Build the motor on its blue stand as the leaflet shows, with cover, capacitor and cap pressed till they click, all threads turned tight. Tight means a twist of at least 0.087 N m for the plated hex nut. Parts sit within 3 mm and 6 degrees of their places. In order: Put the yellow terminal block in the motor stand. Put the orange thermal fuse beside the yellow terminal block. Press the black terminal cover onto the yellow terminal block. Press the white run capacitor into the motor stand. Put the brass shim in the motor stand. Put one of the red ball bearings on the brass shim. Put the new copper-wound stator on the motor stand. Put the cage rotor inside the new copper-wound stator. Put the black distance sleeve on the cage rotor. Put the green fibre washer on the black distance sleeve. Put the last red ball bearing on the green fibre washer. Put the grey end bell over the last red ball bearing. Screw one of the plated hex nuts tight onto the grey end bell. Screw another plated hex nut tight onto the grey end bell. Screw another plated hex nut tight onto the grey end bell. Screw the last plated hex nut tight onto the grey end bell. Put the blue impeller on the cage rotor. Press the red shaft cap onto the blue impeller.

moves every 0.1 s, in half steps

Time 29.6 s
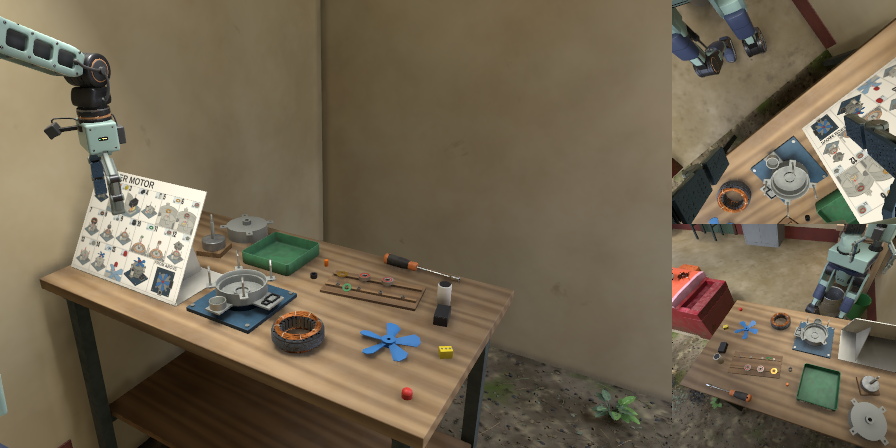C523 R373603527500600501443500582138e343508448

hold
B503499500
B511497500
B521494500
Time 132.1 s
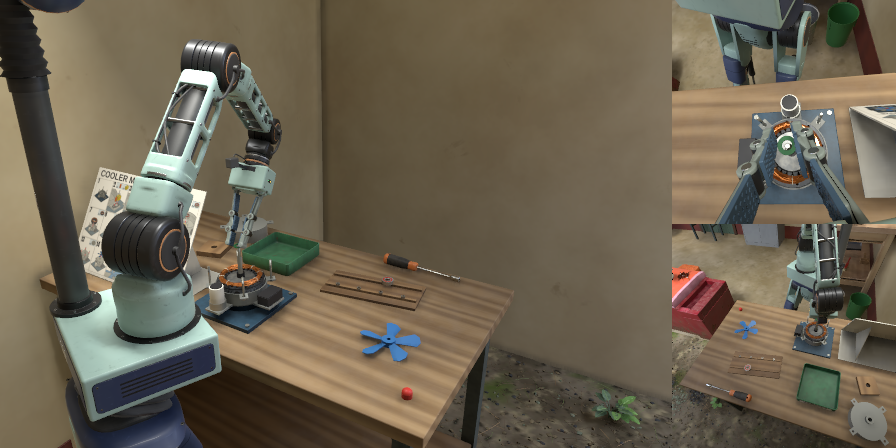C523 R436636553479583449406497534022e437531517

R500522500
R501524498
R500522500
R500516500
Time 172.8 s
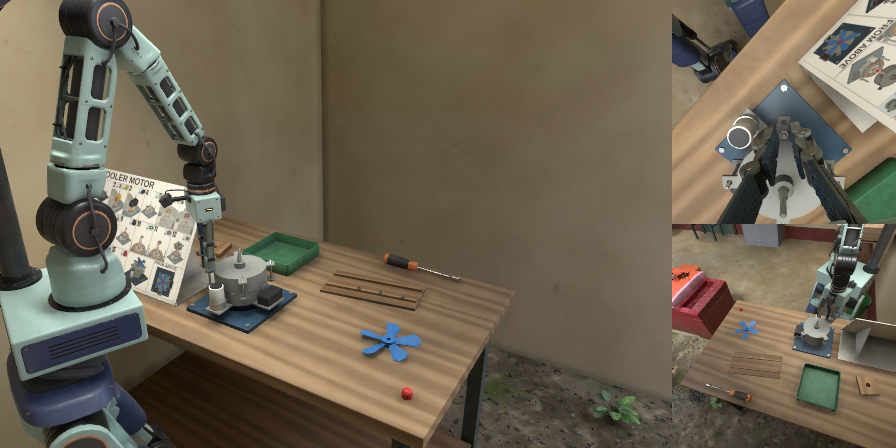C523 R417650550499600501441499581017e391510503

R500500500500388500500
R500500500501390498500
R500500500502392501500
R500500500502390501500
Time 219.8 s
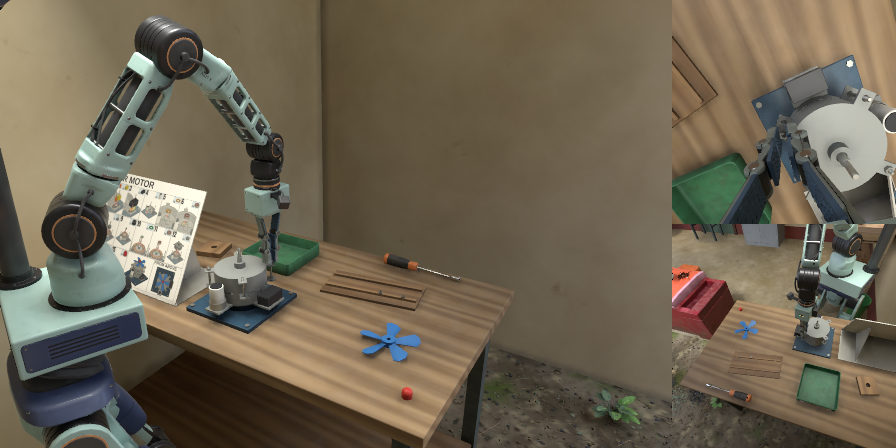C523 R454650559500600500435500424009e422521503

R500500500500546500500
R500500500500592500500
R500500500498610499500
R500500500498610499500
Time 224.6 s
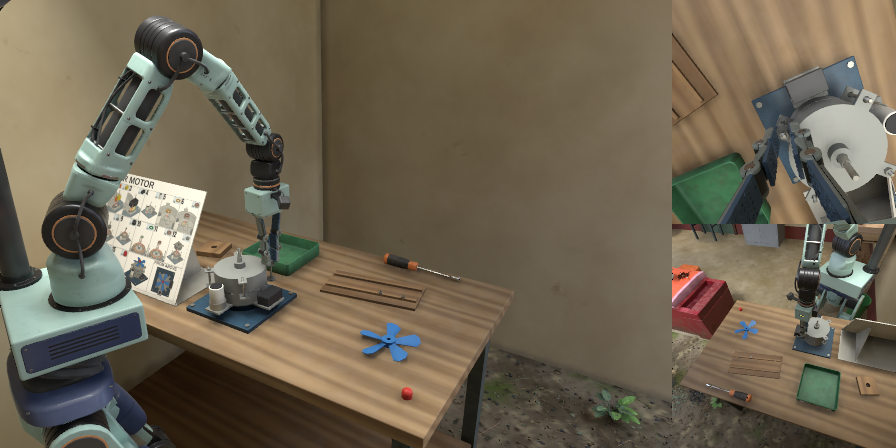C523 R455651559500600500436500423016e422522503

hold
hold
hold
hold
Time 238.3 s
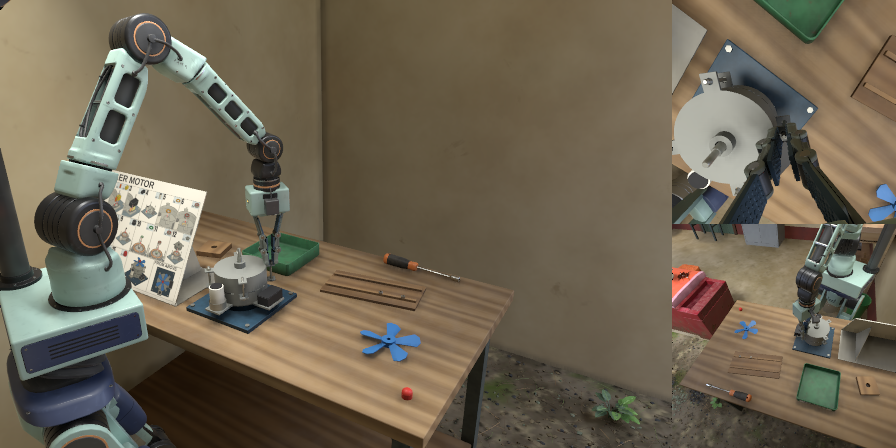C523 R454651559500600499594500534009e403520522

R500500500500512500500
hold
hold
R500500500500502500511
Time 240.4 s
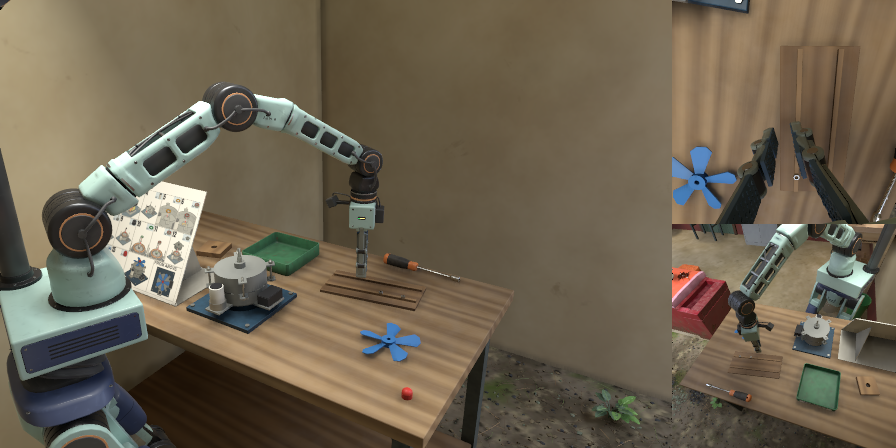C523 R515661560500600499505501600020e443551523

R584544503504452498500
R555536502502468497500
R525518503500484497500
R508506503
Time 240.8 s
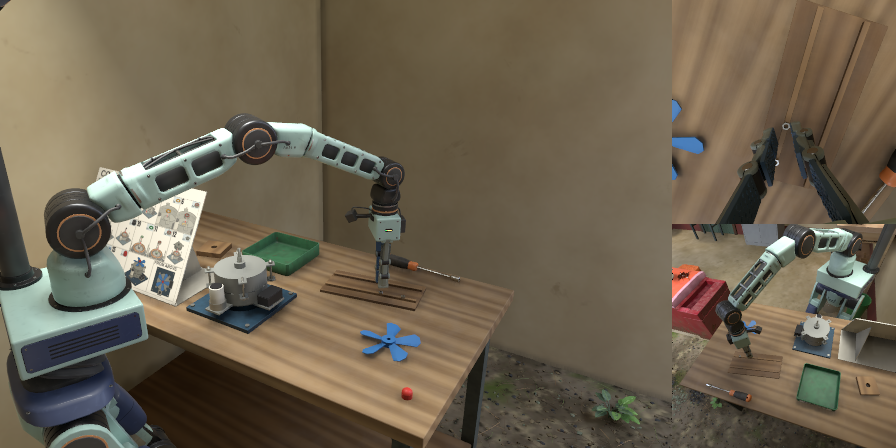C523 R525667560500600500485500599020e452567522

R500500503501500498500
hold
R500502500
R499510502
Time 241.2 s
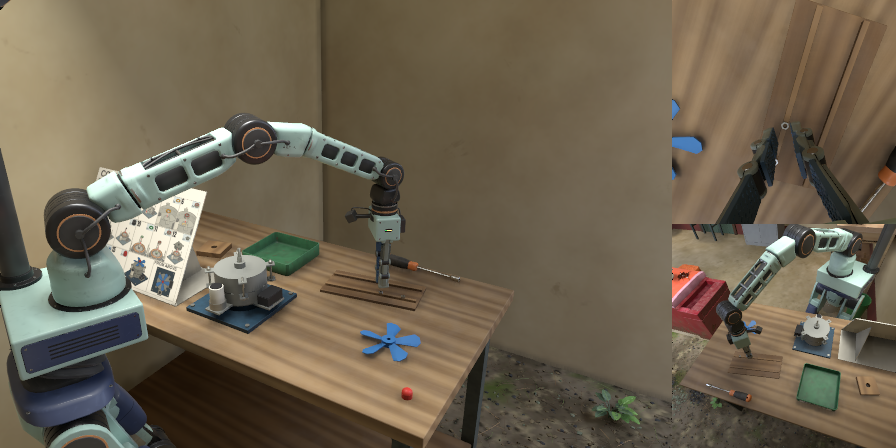C523 R525667561501600500485500599020e452567522

R498520503500502500500
R498524503
R499524502
R500518500
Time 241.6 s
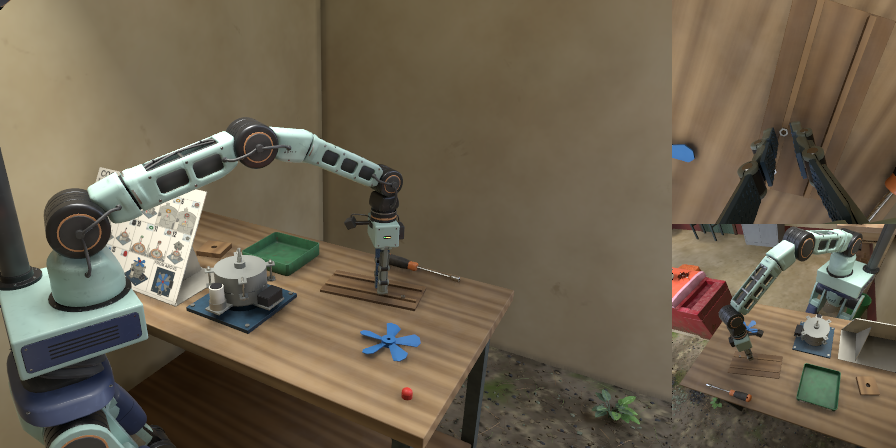C523 R525672561500600500485500599020e452570523

R500512500
R500506500
hold
R500502500500500500487
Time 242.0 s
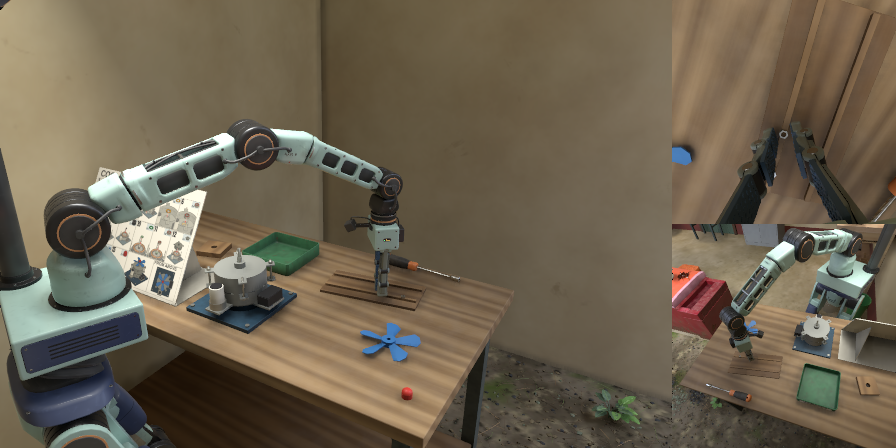C523 R525673561501600500485500599020e452571523

hold
hold
hold
hold
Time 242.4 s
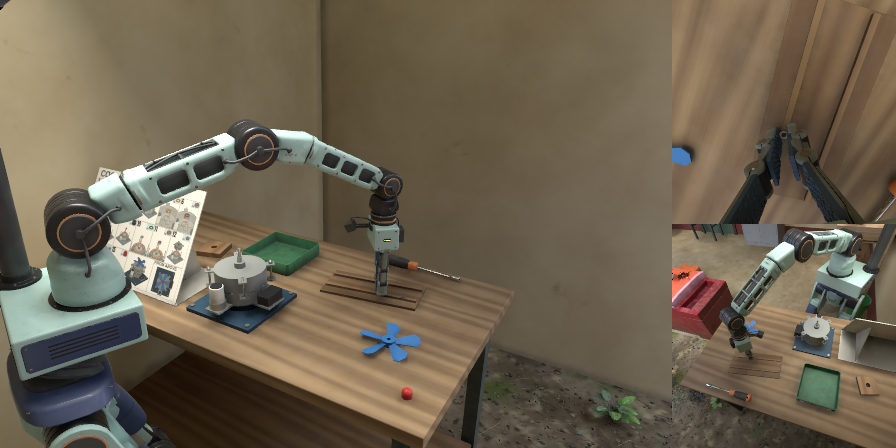C523 R525674561501600500485500599009e452571523

hold
R494480498500494500500
R486462495500486500500
R464456489501462498500
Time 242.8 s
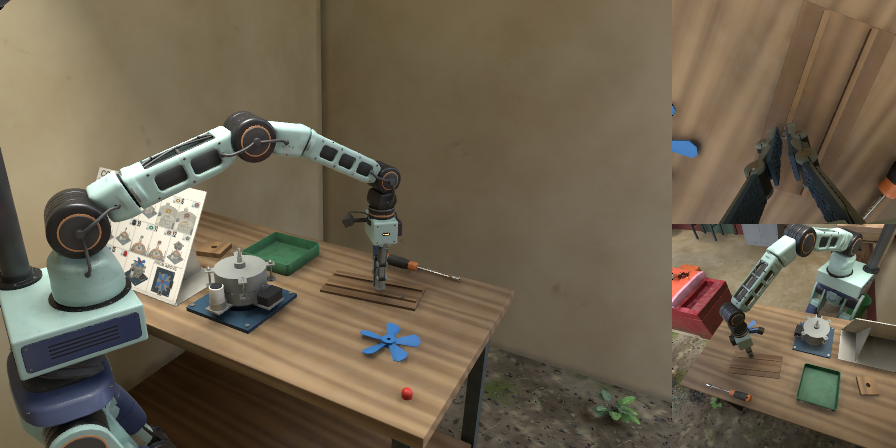C523 R523668560501600500477500597009e451566522

R441460483500438500500
R427464478500426500500
R427470478499426502500
R426472477499422502500
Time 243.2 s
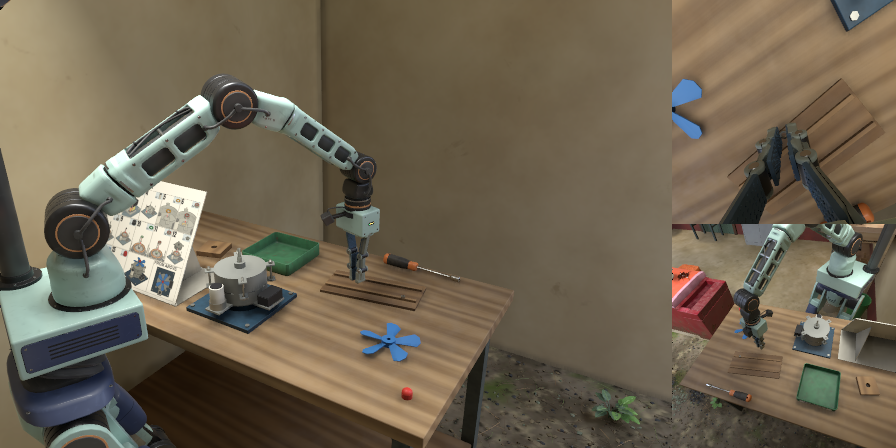C523 R507661556501600501429501571009e444547516

R425472478499422502500
R426474477499424502500
R426476477499422502500
R427478478499424502500
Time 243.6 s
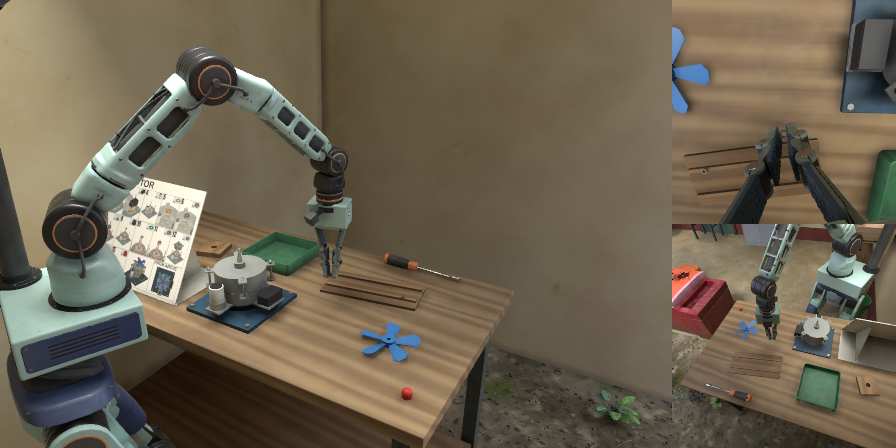C523 R491656551502600501402502519009e436534507

R427478478499424502500
R426478477499424502500
R427480478499424502500
R427482478499424502500
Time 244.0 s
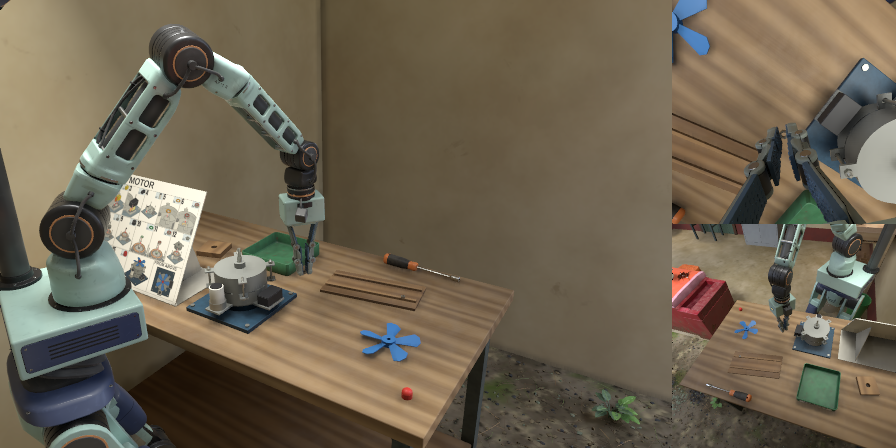C523 R476651546502600501405502468009e428525499

R427482478499424502500
R429482476499424502500
R427482478499422502500
R426482477499422502500
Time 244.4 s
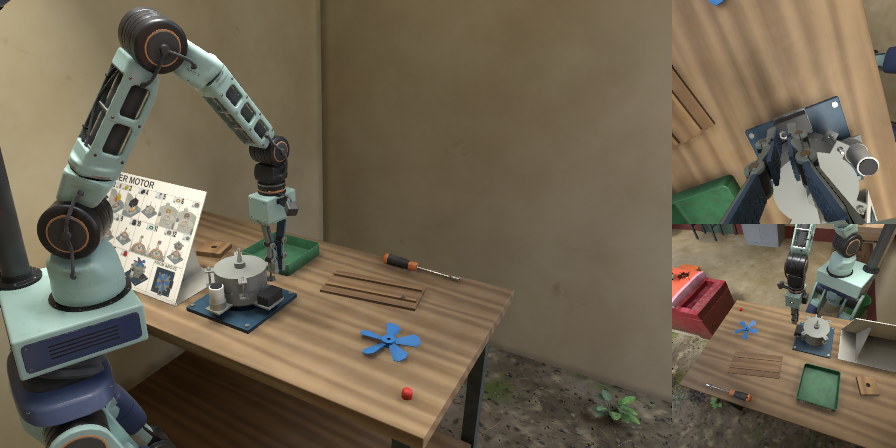C523 R458647541502600500445501416009e419518492

R427484478499424502500
R429488479499426502500
R435494481499432502500
R452504485499450502500e482492484
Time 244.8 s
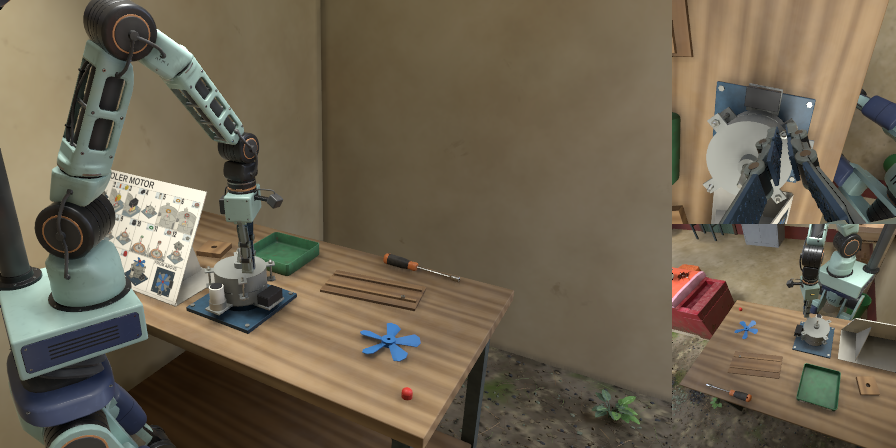C523 R443645536502600500495500400009e408512487

R470514491500468503500
R486512495500484503500
hold
hold
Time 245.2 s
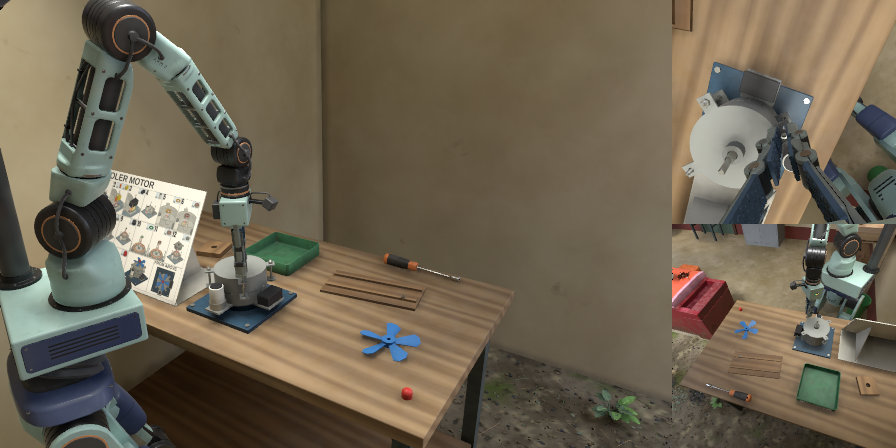C523 R440647535501600500506500400009e408512486

hold
hold
R502504501
R502508501
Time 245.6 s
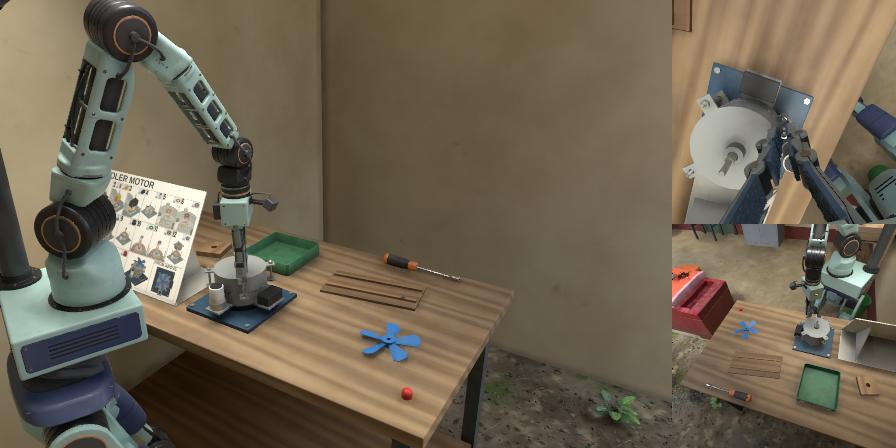C523 R441647536501600500505500400009e408512486

R502510501
R500510500
R498510499
R500512500
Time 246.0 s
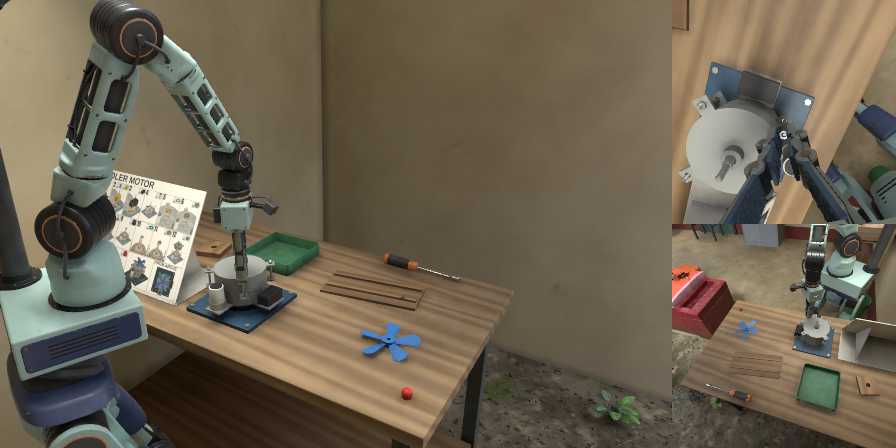C523 R441649536501600500506500400009e411513486

R500510500
R500500500
hold
hold
hold
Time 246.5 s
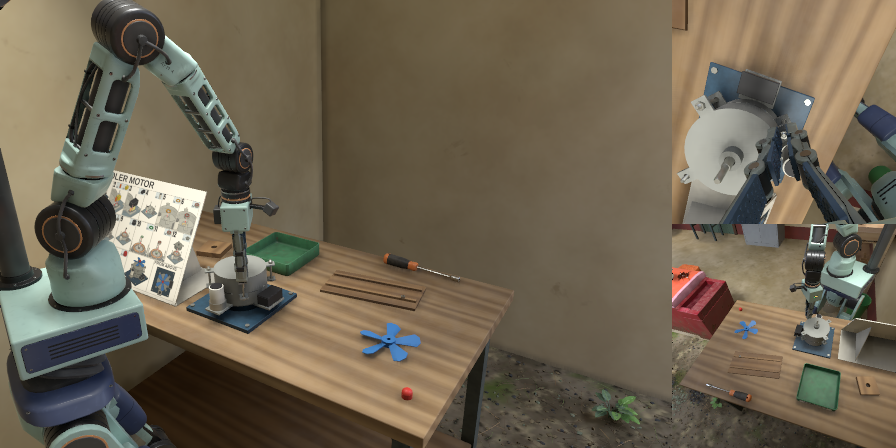C523 R441650535501600500505500400009e411513486

hold
hold
R502500501500546500500
R500500500500592500500
R500500500500608500500
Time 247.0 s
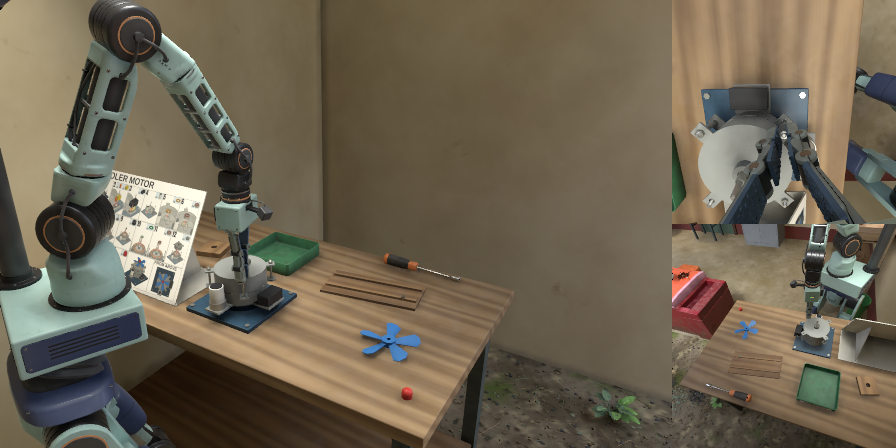C523 R441650535501600500462501408009e409513488

R500500500500610500500
R500500500498610499500
R500500500498610499500
R500500500500610500500
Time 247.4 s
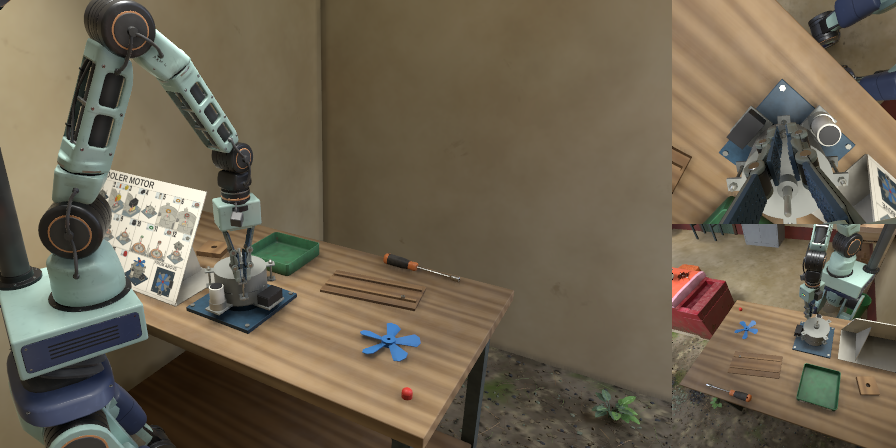C523 R441650536501600500410501457009e405512493

R500500500500610500500
R500500500500608500500
R500500500500610500500
R500500500500608500500
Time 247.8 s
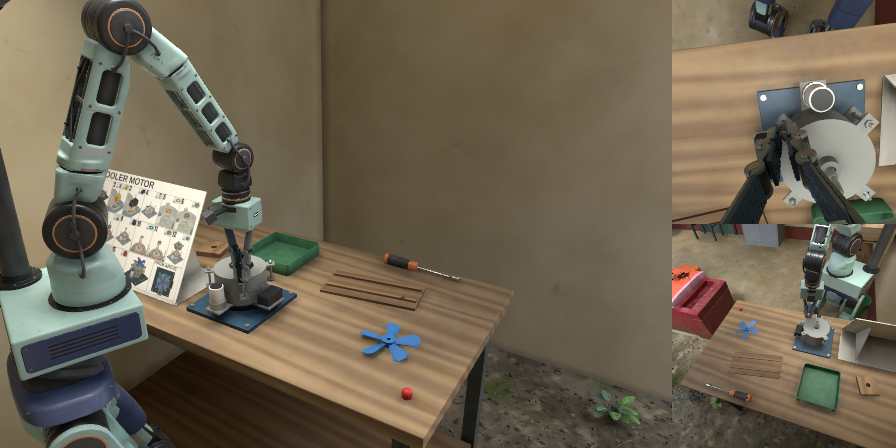C523 R441650536501600500412501547009e403511495

R500500500500610500500
R500500500500610500500
R500500500500610500500
R500500500500610500500
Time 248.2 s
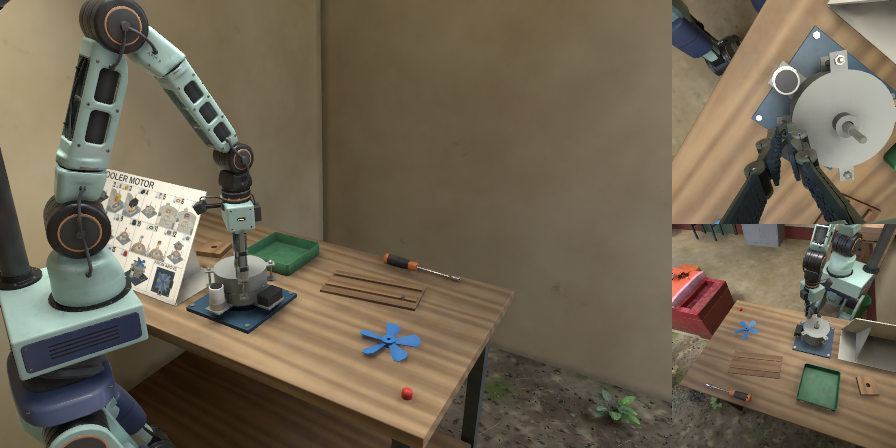C523 R441650536500600500477500597009e401511498

R500500500501608498500
R500500500498608499500
R500500500500610500500
R500500500500612500500
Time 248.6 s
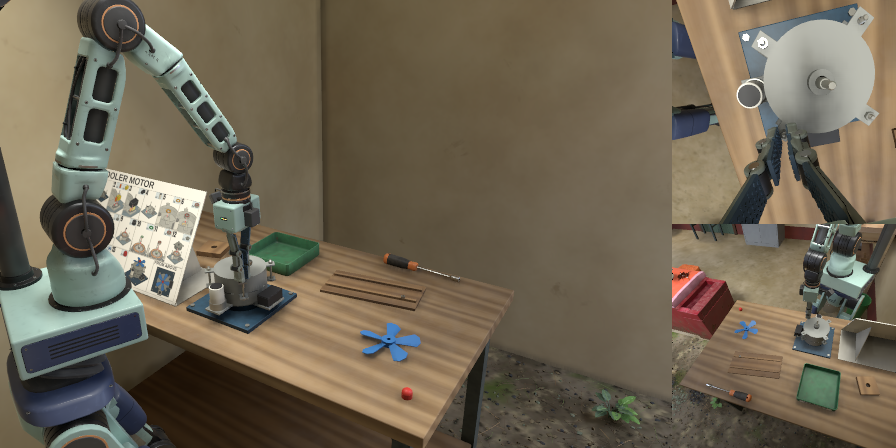C523 R441650536501600500556500583009e399511500

R500500500501610498500
R500500500501610498500
R500500500500610500500
R500500500500610500500e498500506
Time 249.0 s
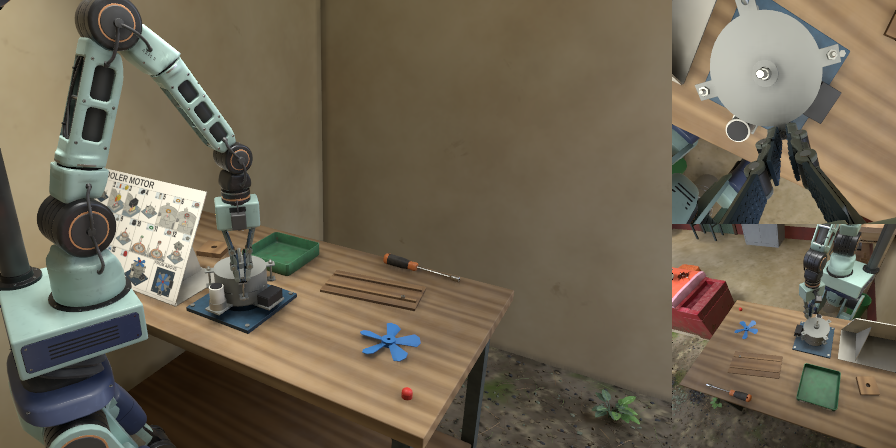C523 R441650536501600500599499514009e397511503

R500500500500604500507
R500500500500564500500
R499500502500520500500
hold
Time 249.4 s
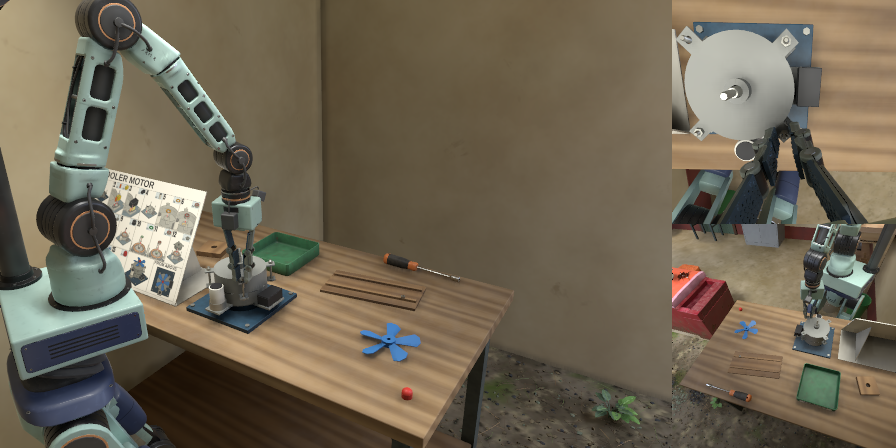C523 R441650536501600500597500475016e397511503

R500500500500492500500
R500500500500454500500
R500500500500412500500
R500500500500394500500
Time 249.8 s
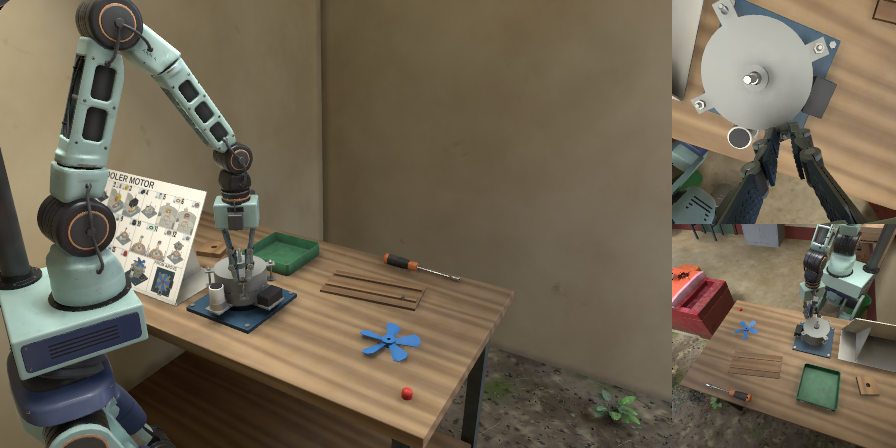C523 R441650536501600500598499519016e397511503

R500500500500390500500
R500500500500390500500
R501500498500388500500
R500500500500390500500
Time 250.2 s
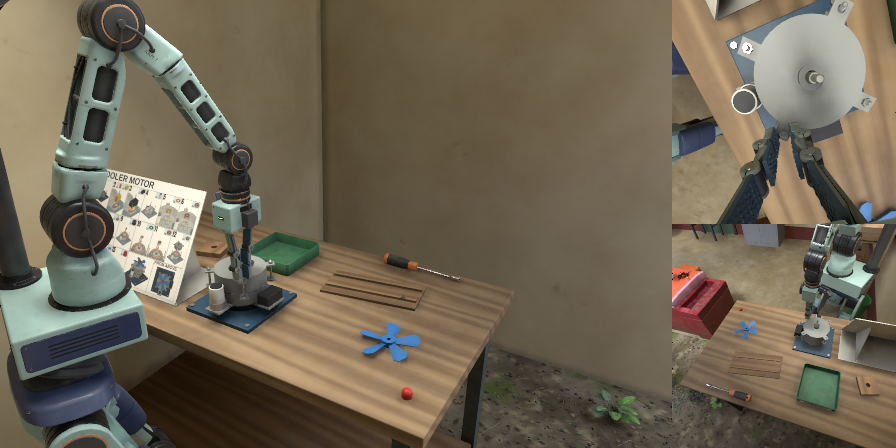C523 R441650536501600500552499585016e399511500

R500500500499388502500
R500500500499390502500
R500500500500392500500
R500500500500390500500
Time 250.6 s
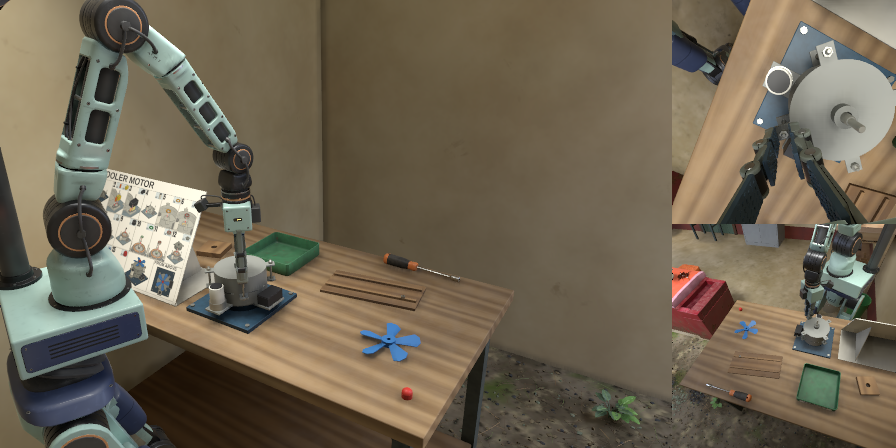C523 R441650536501600500471500596016e401511498

R500500500500388500500
R500502500500390500500
R500500500500392500500
R500500500500390500500
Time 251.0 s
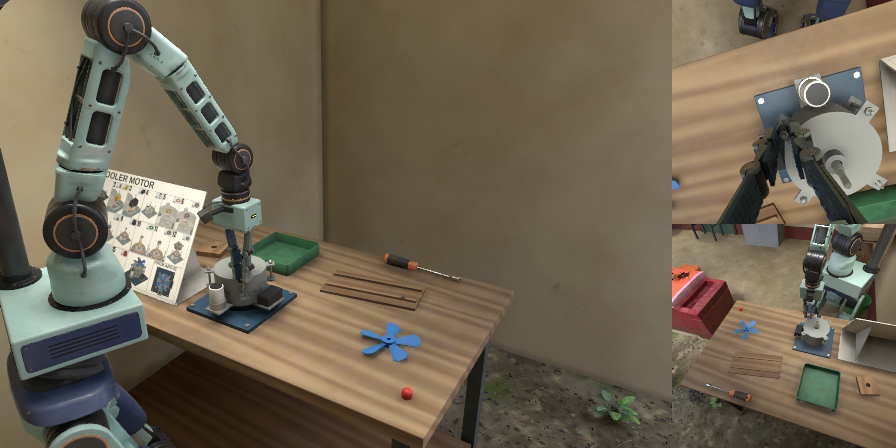C523 R441650536501600500410501543016e403511496

R500500500500388500500
R500500500500390500500
R500500500500392500500
R500500500500390500500
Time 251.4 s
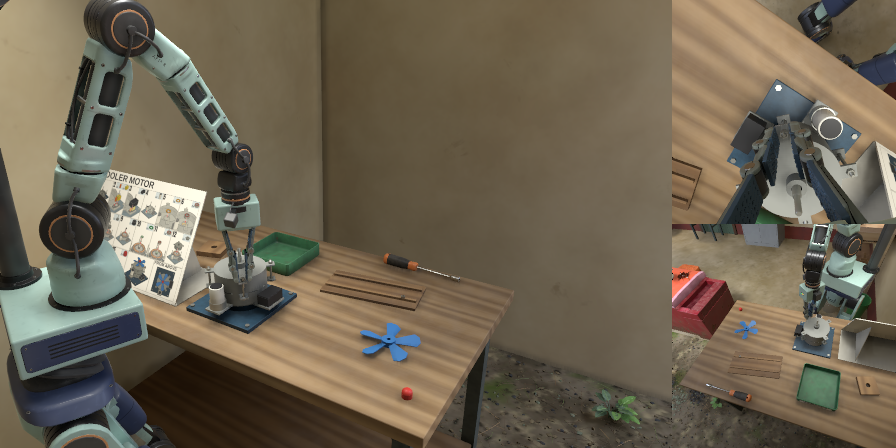C523 R441650536501600500408501461016e405512493

R500500500500396500500
R500500500500436500500
hold
hold
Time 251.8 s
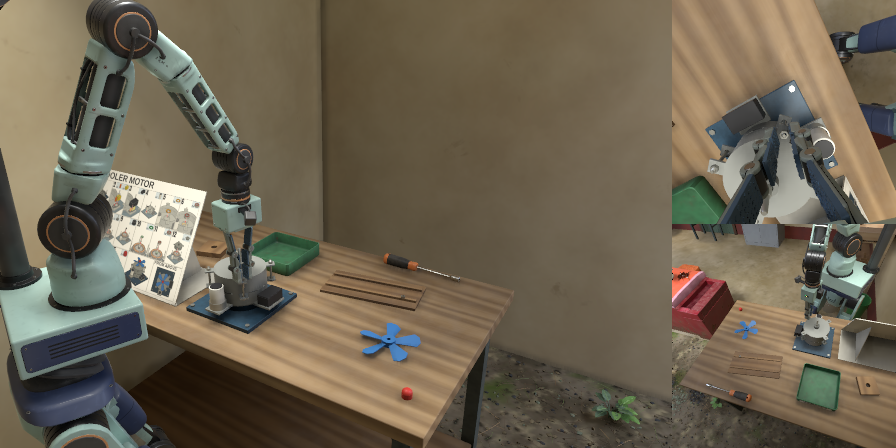C523 R441650536501600500430501429016e407512491

R500500500500500500491
hold
hold
hold
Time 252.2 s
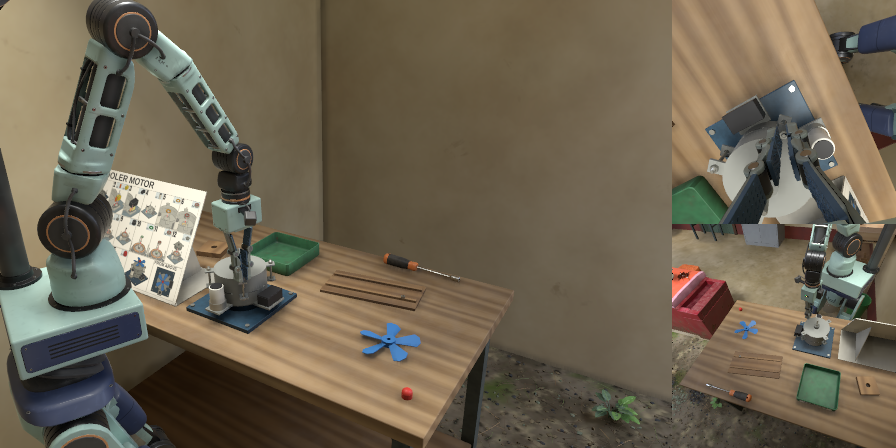C523 R441650536501600500430501429010e407512491

hold
R500500500500500500497
hold
hold
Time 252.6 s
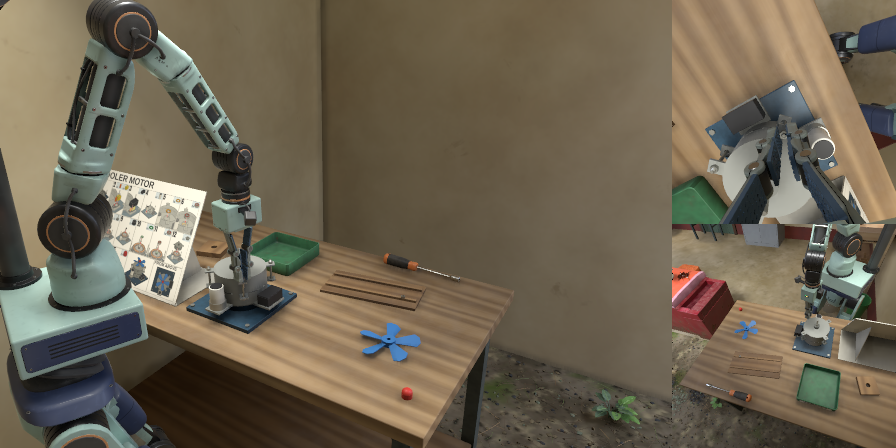C523 R441650536501600500430501429009e407512491

R500500500500548500500
R500500500500594500500
R500500500500610500500
R500500500500608500500
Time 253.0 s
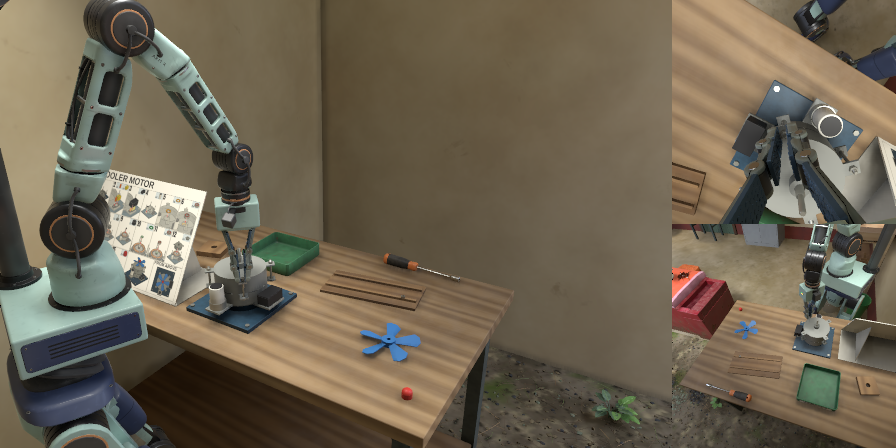C523 R441650536501600500403501477009e405512494

R500500500500608500500
R500500500500610500500e494500508
R500500500500612500500
R500500500500610500500
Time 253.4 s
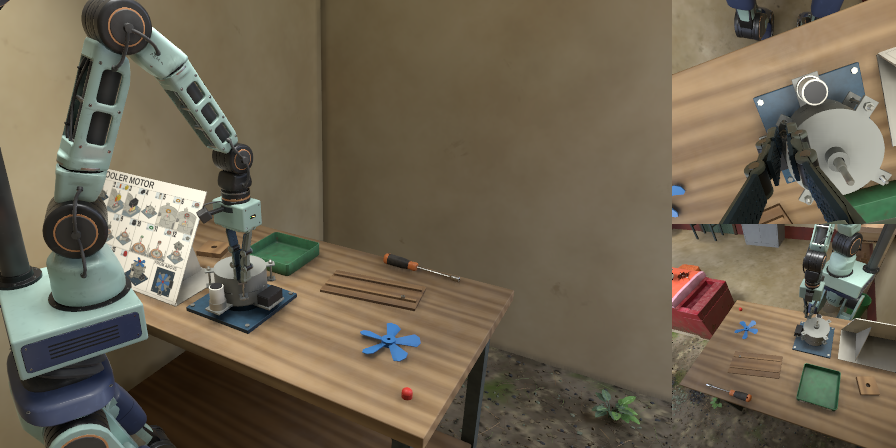C523 R441650536501600500418501557009e403511496

R500500500500608500500
R500500500500610500500
R500500500500610500500
R500500500500610500500
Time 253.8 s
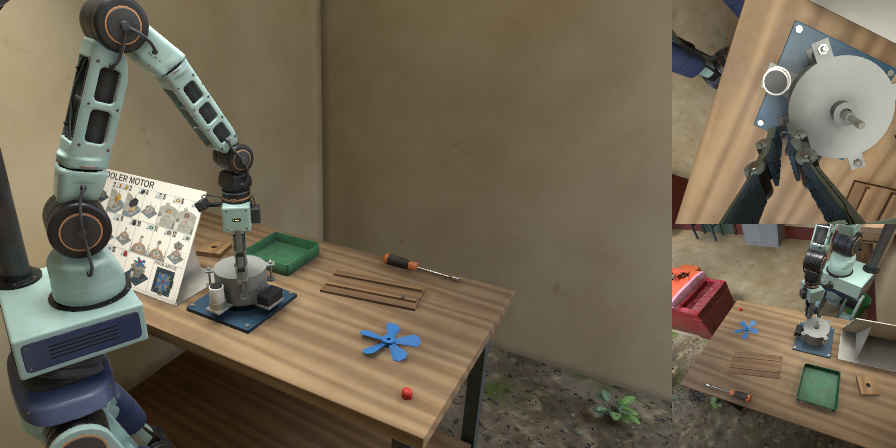C523 R441650536501600500497500600009e401511499

R500500500500610500500
R500500500500610500500
R500500500501610498500
R500500500501610498500
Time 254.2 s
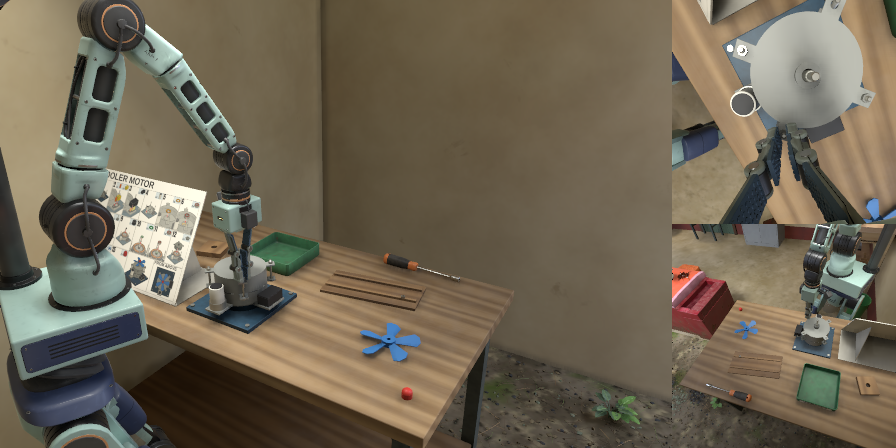C523 R441650536501600500572499569009e399511501

R500500500500608500500
R500500500500610500500
R500500500500612500500
R500500500500604500508
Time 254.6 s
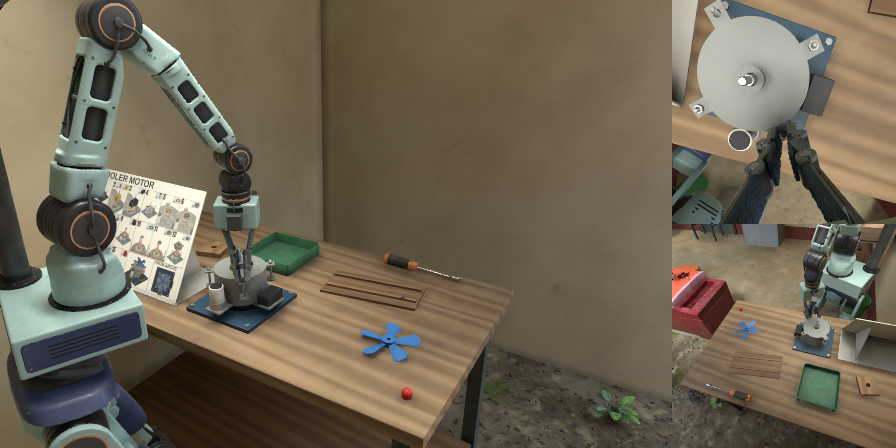C523 R441650536500600500600500493009e397511504

R500500500500564500500
hold
hold
R500500500498492499500
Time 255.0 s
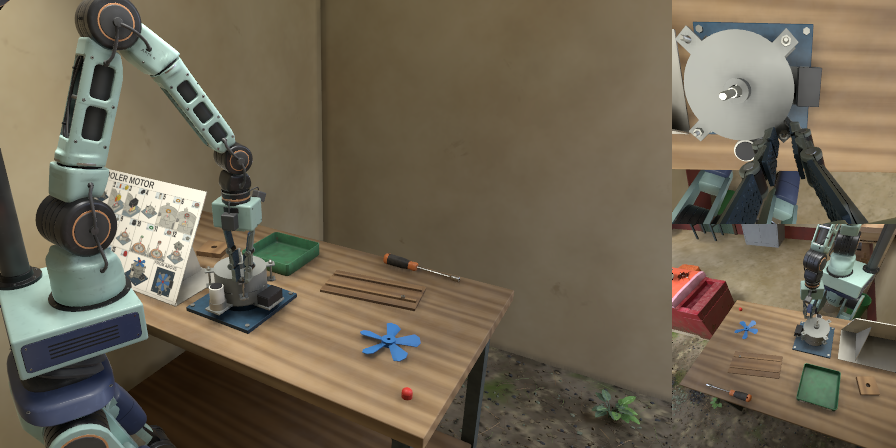C523 R441650536501600500597499475017e396511504

R500500500498454499500
R500500500500412500500
R500500500500394500500
R500500500499390502500
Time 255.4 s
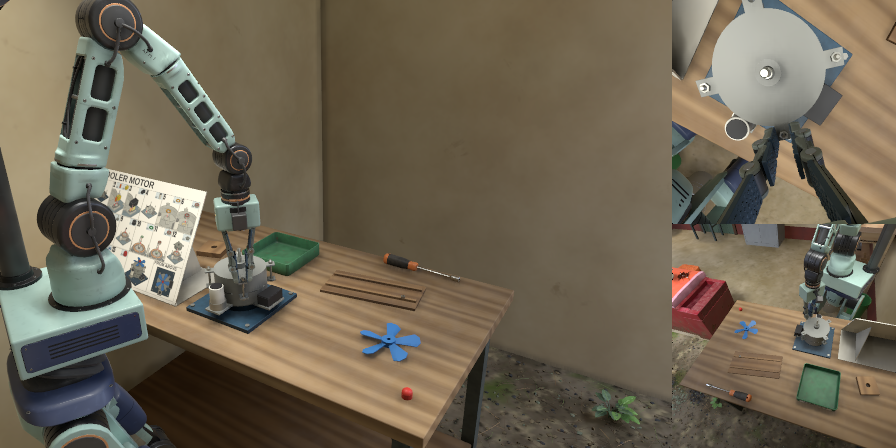C523 R441650536501600500592499539017e397511503

R500500500499388502500e514502483
R502500501500390500500
R500500500502390501500
R499500502499388502500
